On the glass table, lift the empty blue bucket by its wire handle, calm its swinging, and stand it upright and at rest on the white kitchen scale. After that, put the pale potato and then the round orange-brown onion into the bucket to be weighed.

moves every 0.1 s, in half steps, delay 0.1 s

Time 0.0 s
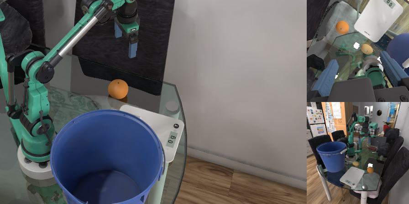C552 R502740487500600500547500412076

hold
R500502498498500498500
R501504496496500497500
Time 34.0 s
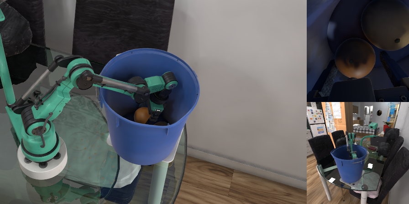C552 R518805472466594494515499401076

R502448484502500500500
R499432474504500497500
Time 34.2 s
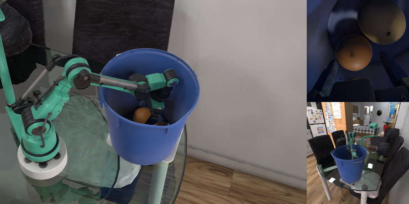C552 R519802471466594494515499401076

R495418464505502495500
R490410457505502493500
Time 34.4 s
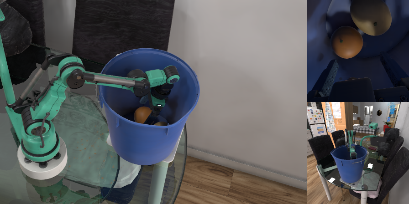C552 R519795468466594495515500401076

R488410455505500491500
R487406463503500490500
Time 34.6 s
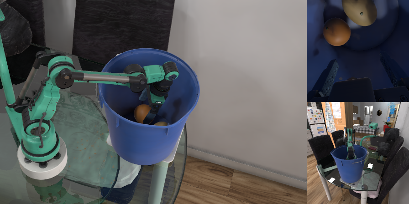C552 R518785464469595498514502401076

R487402478502500488500
R491402493500500482500
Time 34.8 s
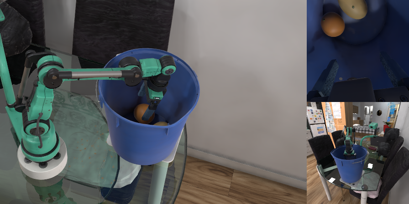C552 R516772459474596499514503401076

R495402505499500478500
R490404503501498478500
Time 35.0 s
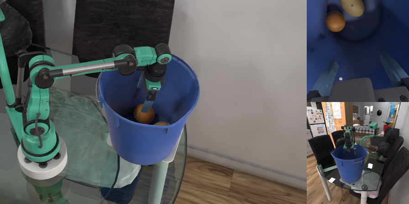C552 R515761459481598499514502401076

R485408496501498480500
R485420494500500482500
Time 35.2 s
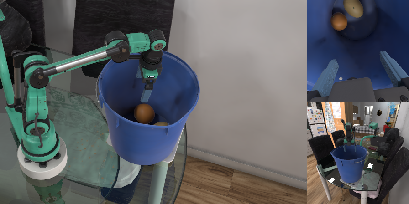C552 R514753459487599499515501401076

R490436497500500486500
R492456499501500490500
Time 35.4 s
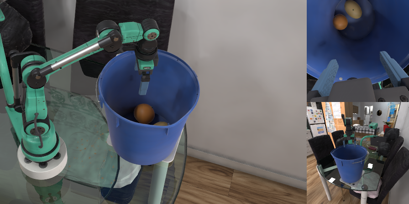C552 R512742458495600499515500401076

R496476499501500492500
R498488500
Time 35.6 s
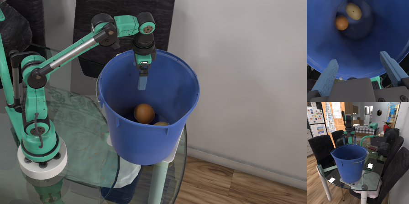C552 R512738458499600500515500401076

R500496500
hold
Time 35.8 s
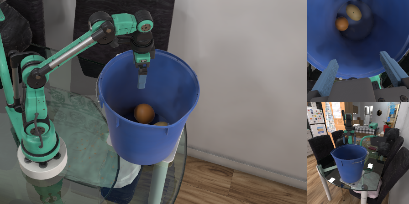C552 R511737458500600500515500401076

hold
hold
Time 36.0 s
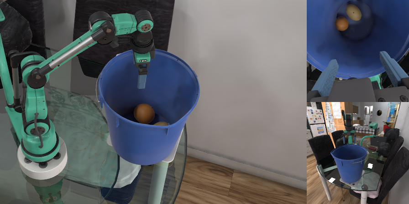C552 R511737458500600500515500401076

hold
hold
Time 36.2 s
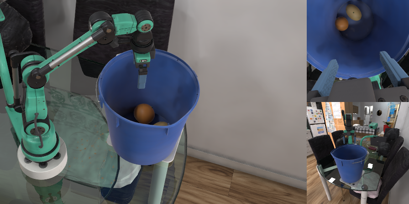C552 R511737458500600500515500401076

hold
hold
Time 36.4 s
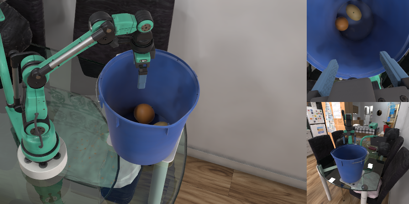C552 R512737458500600500515500401076

hold
hold
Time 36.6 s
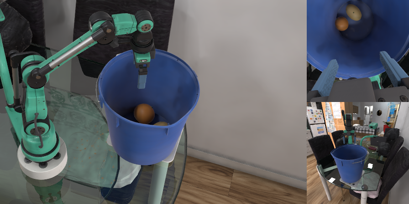C552 R512737458500600500515500401076

done
